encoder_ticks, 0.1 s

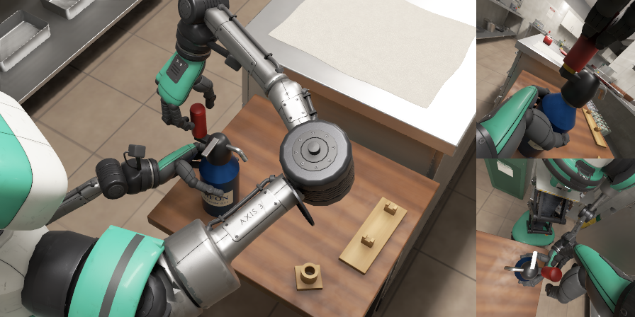R joints 121 41 -100 95 125 -94 -90, 458 -140 264, 27 -19 -94, -76 56 -33, 36, tips 15 21 124, 24 72 125, 6 73 125, -10 40 66, -22 39 60. L joints 18 6 -45 104 20 -32 70, 447 -191 100, -1 -95 -31, -100 1 0, 68, tips 16 -7 124, 22 -88 125, 5 -90 125, -12 -91 121, -27 -91 109. Torso joints 228. Camera -235 -449 1135, 57 19 -80, 31 -95 0
3422,2517,911,3126,3470,982,1021,36,15,21,124,24,72,125,6,73,125,-10,40,66,-22,39,60,2252,2119,1539,3237,2280,1689,2848,68,16,-7,124,22,-88,125,5,-90,125,-12,-91,121,-27,-91,109,228

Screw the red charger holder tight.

3413,2490,920,3113,3460,905,790,36,15,21,124,24,71,125,6,73,125,-10,40,66,-21,39,60,2254,2118,1540,3235,2283,1686,2850,53,18,-55,112,20,-61,123,5,-75,123,-12,-83,121,-27,-89,109,228
